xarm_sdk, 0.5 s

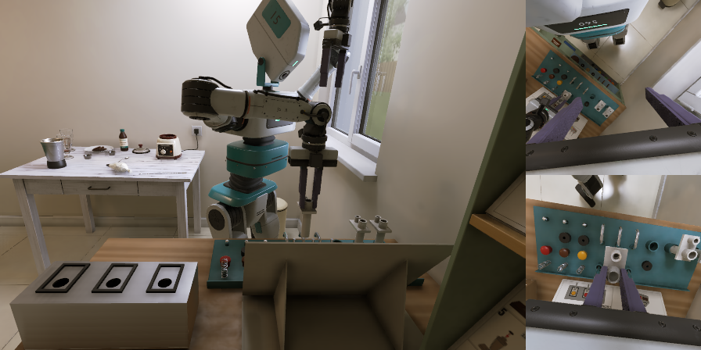R 420 -261 208, 3 -2 -100, 76 65 1, 25. L 320 40 545, 0 0 -100, 0 100 0, 128. Base. Camera 720 -933 539, -54 78 -33, 81 59 5
right.set_servo_cartesian([419.9, -261.4, 208.3, 179.3, 1.8, 130.2])
right.set_gripper_position(165)
left.set_servo_cartesian([319.9, 40.3, 545.5, -179.9, -0.1, -179.9])
left.set_gripper_position(850)
base.move(0.0, 0.0, 0.0)

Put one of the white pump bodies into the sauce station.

right.set_servo_cartesian([360.7, -373.4, 226.1, 180.0, 1.3, 129.7])
right.set_gripper_position(2)
left.set_servo_cartesian([319.7, 40.0, 545.7, -180.0, 0.0, -179.9])
base.move(-0.2, 0.0, 0.0)
